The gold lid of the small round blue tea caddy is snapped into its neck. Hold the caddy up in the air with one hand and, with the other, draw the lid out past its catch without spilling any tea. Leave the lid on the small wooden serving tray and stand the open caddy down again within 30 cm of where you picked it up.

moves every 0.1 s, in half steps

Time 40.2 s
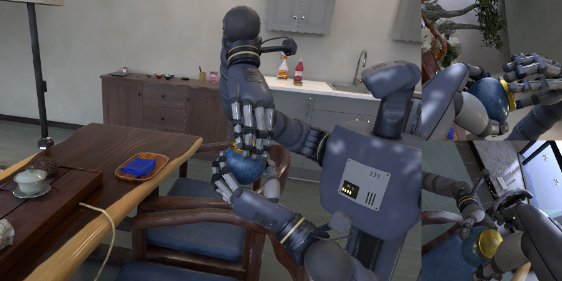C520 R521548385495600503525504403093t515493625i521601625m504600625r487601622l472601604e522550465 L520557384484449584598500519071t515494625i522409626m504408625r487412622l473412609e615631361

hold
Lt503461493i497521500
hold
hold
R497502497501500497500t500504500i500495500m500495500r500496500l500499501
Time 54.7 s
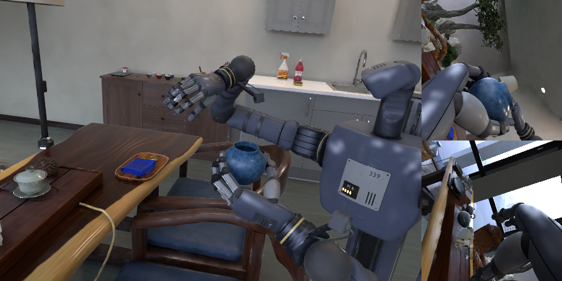C520 R487552442434574488472460413096t515488623i521604625m504607625r487607622l473602604e515572535 L520557385484449584598500519071t516495625i521409626m504408625r488413622l473412609e615631361

R563472420505478509500e479468435
R563472420506478510500e486462435 Lt501461493
R563474420506478510500
R563474420505478509500
R561474420505478509500
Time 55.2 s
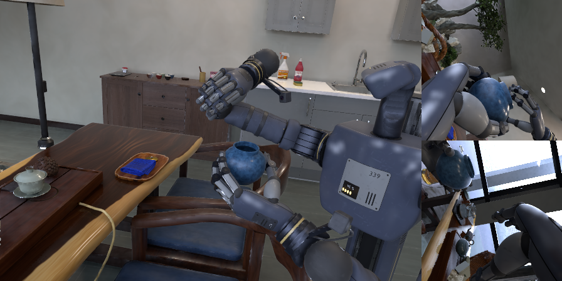C520 R504545419431569478494464407096t515488623i521604625m504607625r487607622l473602604e510563516 L520557384484449584598500519071t515495624i521409626m504408625r488412622l473412609e615631361

R561474420506478510500
R564474422506478510500
R563478420506478510500e510464427
R560486421506480510500e515468432
R553506426505480509500
